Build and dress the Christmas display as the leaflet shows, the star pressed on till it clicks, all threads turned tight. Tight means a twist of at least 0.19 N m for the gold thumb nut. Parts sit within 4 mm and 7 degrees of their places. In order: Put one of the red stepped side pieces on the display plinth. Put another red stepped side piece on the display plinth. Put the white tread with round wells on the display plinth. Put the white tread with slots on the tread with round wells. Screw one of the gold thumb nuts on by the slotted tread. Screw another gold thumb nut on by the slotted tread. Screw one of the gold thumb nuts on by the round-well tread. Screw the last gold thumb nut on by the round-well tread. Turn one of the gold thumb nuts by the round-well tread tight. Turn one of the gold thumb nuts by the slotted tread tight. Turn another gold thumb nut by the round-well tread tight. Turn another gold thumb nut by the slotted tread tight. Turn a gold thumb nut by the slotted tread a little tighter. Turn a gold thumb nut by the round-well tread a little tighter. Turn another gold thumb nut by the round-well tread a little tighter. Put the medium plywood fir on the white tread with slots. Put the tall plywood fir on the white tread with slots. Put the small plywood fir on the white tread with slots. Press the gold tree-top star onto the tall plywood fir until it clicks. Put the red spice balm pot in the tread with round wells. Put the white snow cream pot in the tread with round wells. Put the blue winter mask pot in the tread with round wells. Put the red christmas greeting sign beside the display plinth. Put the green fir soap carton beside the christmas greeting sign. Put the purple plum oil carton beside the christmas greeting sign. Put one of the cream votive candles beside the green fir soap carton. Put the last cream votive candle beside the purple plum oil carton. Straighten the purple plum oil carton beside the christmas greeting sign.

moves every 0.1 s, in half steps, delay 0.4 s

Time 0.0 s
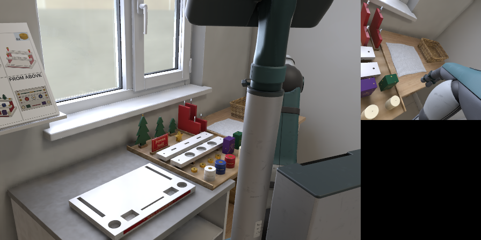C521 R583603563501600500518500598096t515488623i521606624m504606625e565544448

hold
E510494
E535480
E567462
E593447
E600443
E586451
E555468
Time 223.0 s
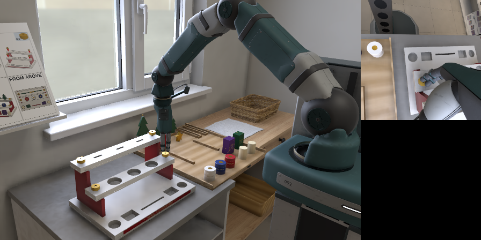C521 R490615524501580560499560420096t515488623i524606624m506606625e534501465

hold
R500516500
R503528500500508500500
R516520499500550500500
R528516495500594500500m500503500
R531516490500614500500m501504500
R530516483501618501500i500503499m501505500
R526516478501618501500m501506500
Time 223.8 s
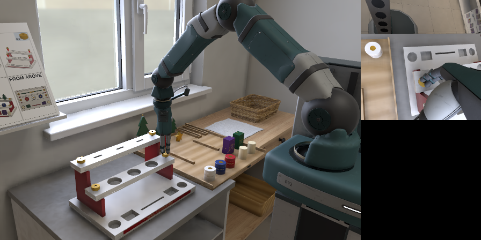C521 R491617524505580560493560420096t515488623i524604625m506603625e534502466

R521516472500618500500i500504499m501507500
R515516469500618500500m501508499
R508516468497616500500i500506498m501509499
R501516466497616500500
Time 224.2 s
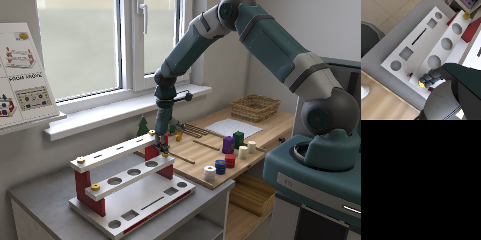C521 R498617520548580537436560452096t515488623i524603625m506603626e535502466

R493516469496616498500m500510499
R487516471496614498500i499505498
R480514475494614497500i499504498m500511498
R475514479494614497500i498503499m500513498
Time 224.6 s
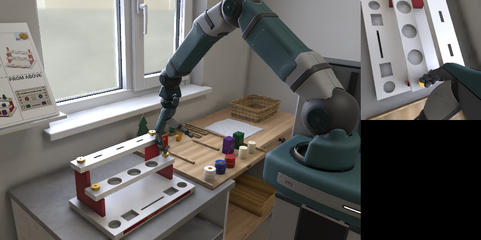C521 R500617511558581488421559519096t515488623i524603625m507603626e537500466

R472514485494612497500i498500500
R471514492494612497500i499499501m501515498
R469514499494612497500i499498501m501515498
R470514503496610498500m501516497
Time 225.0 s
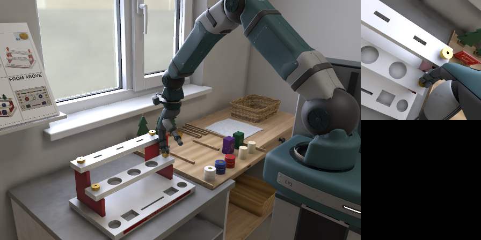C521 R495617505527581448462558572096t515488623i524603624m506602625e538498464

R473514509496610498500i500501499m502517497
R474514516496612498500i501504499m502518497
R478514521497612500500m502518497
R484516526499614499500i501503499m502518497
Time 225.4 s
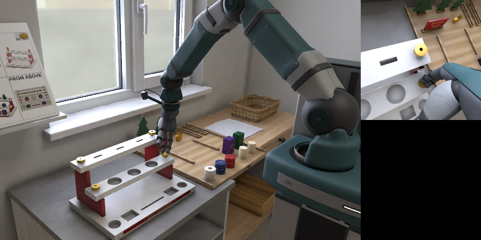C521 R486617504478580445527560576096t515488623i523602625m506602625e537497463

R489516527500606500500m502518497
R495516518500566500500i501502499m502519497
R496516507501524501500
Rm502519496
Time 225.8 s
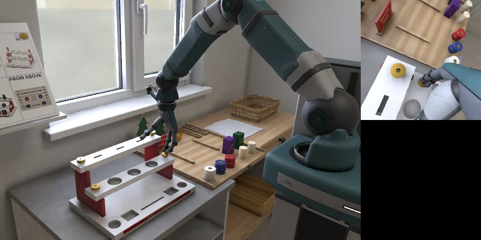C521 R480617510444580478574560530096t515488623i523604625m506604625e536498462

Ri500504499m502519496
Rm502520496
hold
Rm502520495
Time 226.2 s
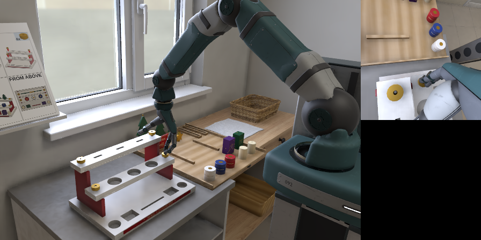C521 R479617514440580501580560497096t515488623i524602625m506605626e534500463

hold
Rm502521495
R500514500
R500498500
R500482497503492503500m502521494
R502484484503452503500
R505494473501410501500m500501499
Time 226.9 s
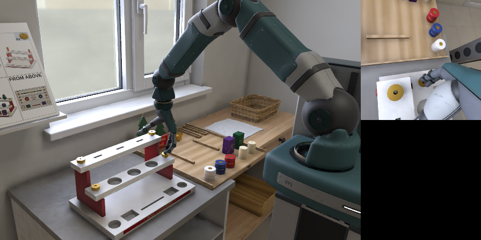C521 R479617514441580501580559497096t515488623i524606624m506605626e534500463

R509498472500392500500m498486504
R516502474500388500500m498483505
R523502478501390501500m499487503
R527502482500390500500
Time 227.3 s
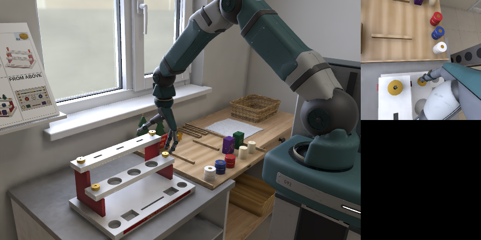C521 R480614511441580487578560517096t515488623i524606624m508625620e536497461

R530502488500390500500m500497500
R531502495500390500500
R531502501500390500500
R531502507500390500500
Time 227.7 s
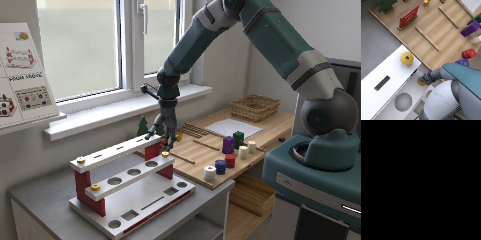C521 R485614504470580448539560570096t515488623i524606624m507608625e538496462

R529502514500388500500
R526502519500388500500
R520502525500388500500
R515502530500386500500
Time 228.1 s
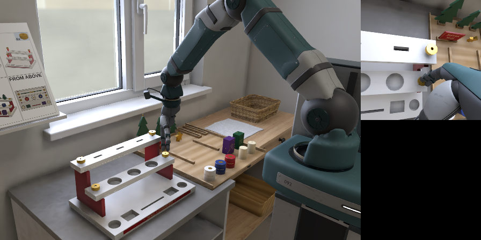C521 R492614503513580441483560578096t515488623i524606624m507606625e539496463

R507502531500386500500
R502502531500386500500
R495500532500384500500
R488500531500384500500
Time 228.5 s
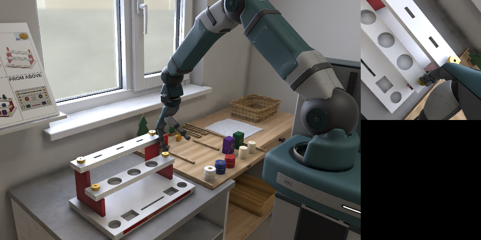C521 R500615509555580477426560531096t515488623i524606624m507606625e538498465

R481502526500384500500
R474502522500382500500
R470502517500382500500
R471502510500392500500
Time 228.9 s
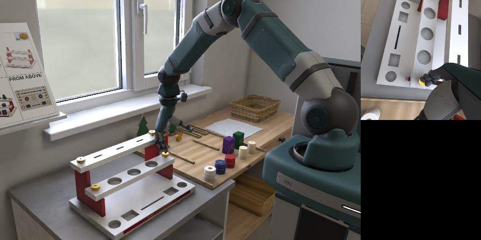C521 R500615519553580528429560464096t515488623i524606624m507606625e536501466

R481514504500432500500
R494522500500484500500
R511518498500546500500
R526516495501594501500
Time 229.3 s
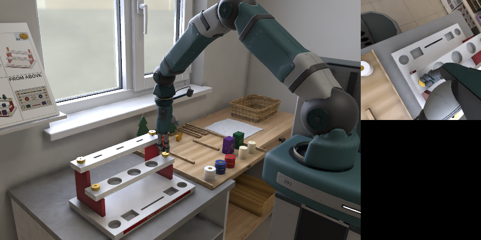C521 R492615524513580559483560422096t515488623i524606624m507606625e534502465

R531516490501616501500m500504500
R530516485501620501500i500504499
R526516478501620501500m500505500
R521514475500620500500i500505498m500506500
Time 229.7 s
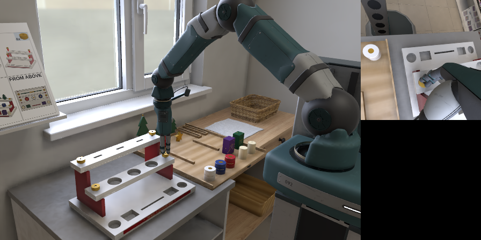C521 R493617523516580558480560422096t515488623i524603625m506603625e534503466

R514514471500620500500
R507516469500618500500i499506498m499507501
R501514469497618500500
R494514470496618498500i499507497m499509500
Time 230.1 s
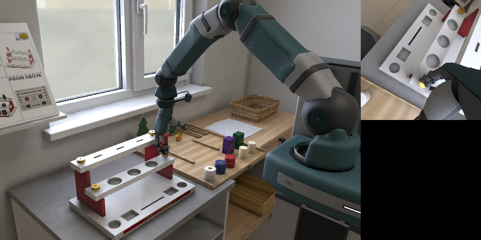C521 R499617519551580531431560459096t515488623i524603625m507603625e535502466

R487514471496616498500i499507497
R482514475496616498500m498510499
R478514479494616497500m498511499
R474514484494614497500m498512499
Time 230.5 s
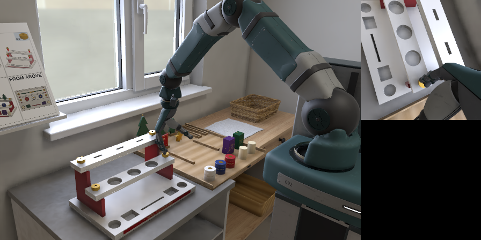C521 R499617510556581482424559527096t515488623i524604625m507603626e537500466

R472514491494612497500i501503499m499513498
R472514496494614497500i501501500m499514498
R473514503494614497500i501500500m500515498
R473516509494612497500
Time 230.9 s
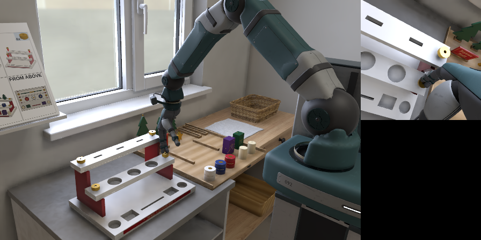C521 R492617504515581444477558578096t515488623i523607624m506602626e538497464

R475516515496614498500i500499500m500515497
R480516519496614498500
R485516525497614500500i500499501m501516497
R491518525499608499500
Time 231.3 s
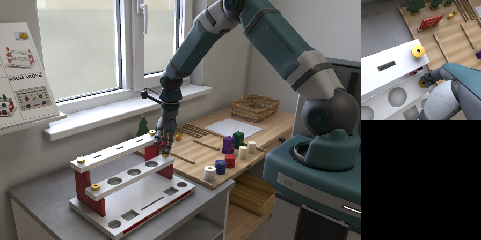C521 R485617505472580447534560573096t515488623i524607624m506603626e537497463

R495518515500568500500
Rm500516497
R497516500501506501500
Rm500517497
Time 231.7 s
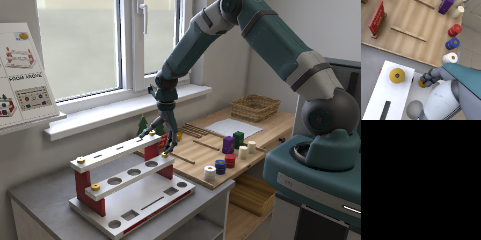C521 R480617512441580490579560514096t515488623i524606624m506605625e535499463

hold
hold
Rm500517496
hold
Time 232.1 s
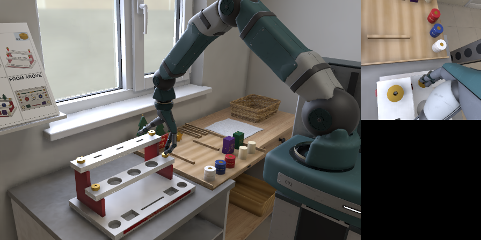C521 R480617514440580501580560498096t515488623i524604625m507605625e534500463

Rm500518496
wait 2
R499500499
R499482499501498501500m499518496
R502482487501464501500
R506490475503418503500m499502499
R509498472501396501500m500488503
R516502474500390500500m501485503
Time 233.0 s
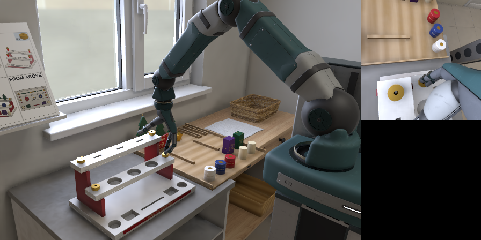C521 R479616514440580500580560498096t515488623i524604625m507612625e535499462

R522502477500388500500
R526502481500390500500m500495501
R529502487500390500500m500498501
R530502494500390500500
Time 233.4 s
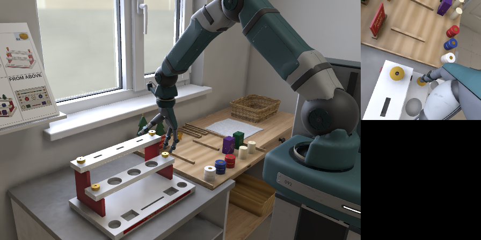C521 R481614508450580466566560545096t515488623i524604625m506615624e537496461

R533502500500390500500
R532502505500390500500
R531502512500388500500
R526502519500388500500
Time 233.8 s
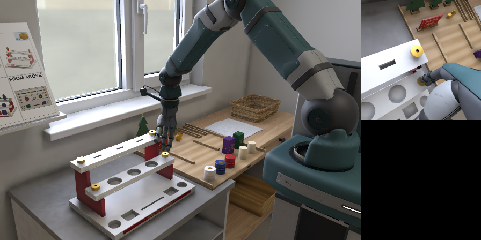C521 R489614503492580440511560579096t515488623i524604625m506607625e538496462

R520502525500388500500
R516502529500388500500
R510502531500386500500
R503502533500386500500
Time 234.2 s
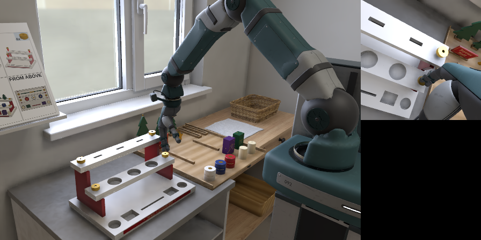C521 R496615505534580450455560566096t515488623i524604625m506607625e539497464

R495500532500386500500
R488502531500384500500
R482502528500382500500
R477502522500382500500
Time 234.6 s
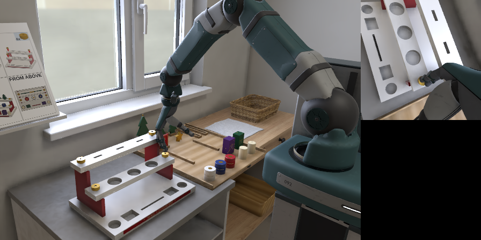C521 R501615512560580493421560509096t515488623i524604625m506606625e538499465

R473500517500384500500
R469502510500386500500
R477512505500422500500
R490522501
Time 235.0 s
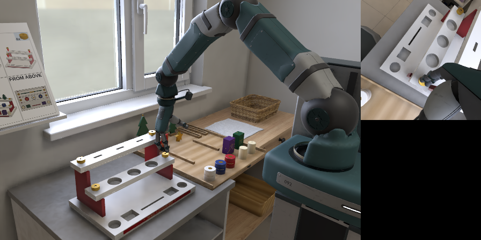C521 R498615521543580542442560445096t515488623i524604625m506606625e536501466

R510518499501534501500
R524514497501588501500
R531514493500614500500m499505500
R530514485500620500500i500504498m499506500
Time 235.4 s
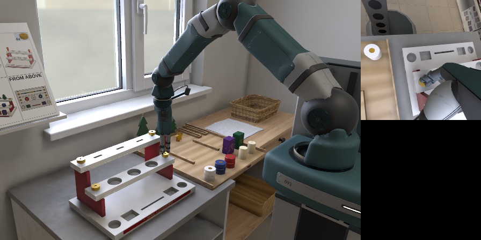C521 R491616524502580560497560420096t515488623i524604625m506606625e534502465

R528514480501620501500i500505498
R522514474501620501500i500506498m499507500
R515514472500620500500m499508500
R508514471497618500500i500507497m499509499
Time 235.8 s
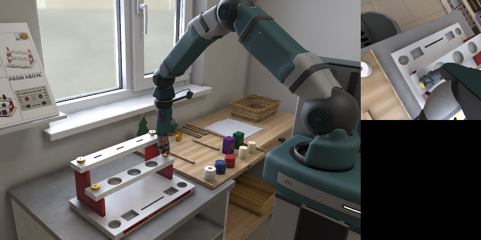C521 R496617522537580548452560436096t515488623i524603625m507602625e535503466

R501514469497618500500i500507497m499509499
R494514470497618500500m499510499
R487514471496618498500i500508497
R481514477496616498500m498511499
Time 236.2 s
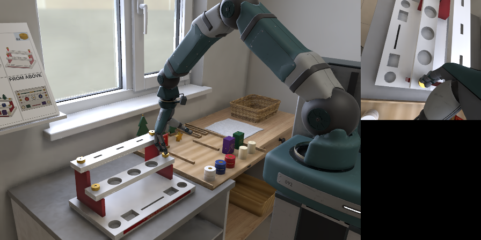C521 R500617515559580510420560489096t515488623i524603625m507603625e536501466

R477512481494614497500m498512499
R472514485494616497500i500508497
R472514491494614497500m499513498
R472514499494614497500
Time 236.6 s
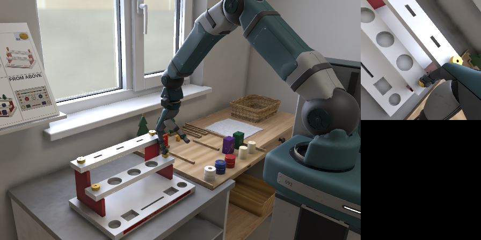C521 R498617507544581462439558554096t515488623i524604625m507603625e538499465

R472514505494614497500m499513498
R473516509496614498500i501504498m499514498
R475516515496614498500
R481516521496614498500i501503499m500514498
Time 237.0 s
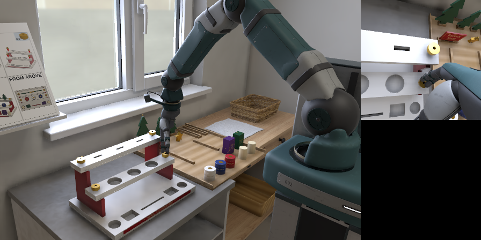C521 R490617503499581441498559581096t515488623i523607624m506604625e538497463

R485516525497614500500i501502499m500515498
R489516527497612500500
R495516518499578499500m500515497
R497516506500532500500i500502499m500516497
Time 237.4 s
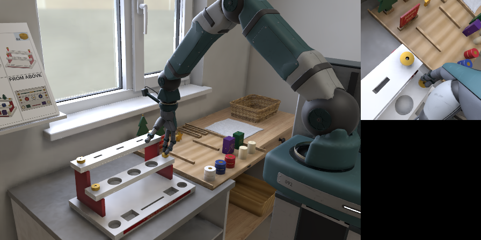C521 R482617507455580460558560555096t515488623i524608623m506604625e536498462

R497516500i499500500
Rm500517497
R499516499
Ri500501500
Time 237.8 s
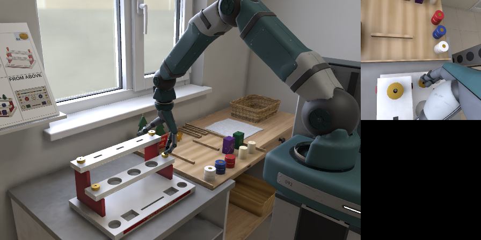C521 R480617514440580500580560499096t515488623i524606624m506605625e534500463

hold
Rm500518497
R499514499
R499498499m499518496
R500482497503496503500m499518496
R503482486503458503500
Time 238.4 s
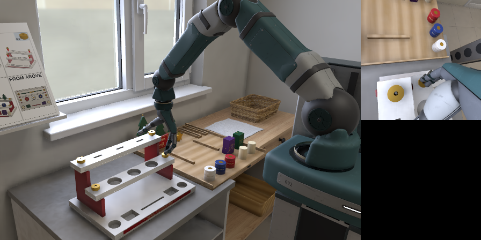C521 R479617514440580501580560498096t515488623i523606624m507605625e534500463

R506492475501416501500m500501499
R509500472500394500500m501488502
R515502475500390500500m501486503
R522502477501390501500m500489502
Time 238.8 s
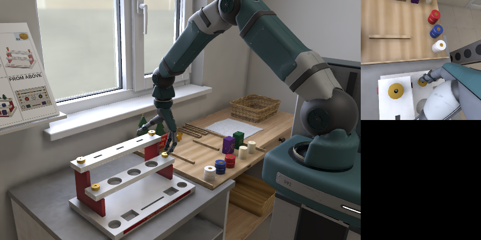C521 R479614513440580498580560503096t515488623i523606624m506620623e535498462

R528500480500390500500
R532502487500390500500
R531502495500390500500
R531502501500390500500
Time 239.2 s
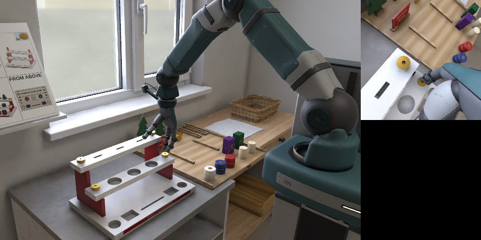C521 R483614506459580456554560559096t515488623i523606624m507610625e537496461

R531502507500388500500
R529502514500388500500
R526502519500388500500
R520502525500388500500
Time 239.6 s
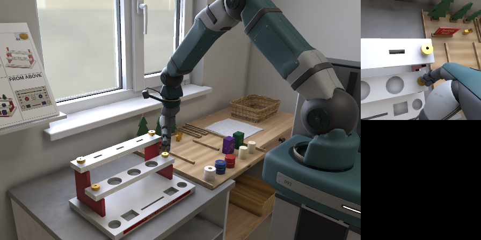C521 R492614503511580441484560579096t515488623i523606624m506607625e538496463

R515502527500388500500
R509502530500386500500
R503502533500386500500
R495500532500386500500
